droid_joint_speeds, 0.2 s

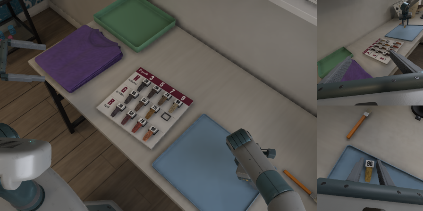R joints 102 45 -117 106 -109 90 136, 625 -398 29, 15 -48 -86, -96 -28 -1, 42. L joints -17 47 72 132 -67 85 -27, 371 457 258, 74 -58 -34, -65 -75 -14, 128. Torso joints 563. Base. Camera 100 -334 1103, 42 34 -84, 66 -75 2

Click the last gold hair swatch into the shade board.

[-0.01, -0.01, 0.00, 0.00, 0.00, 0.00, 0.00, 0.99, 0.00, 0.00, 0.00, 0.00, 0.00, 0.00, 0.00, 0.00, 0.000, 0.000, 0.000, 0.00]
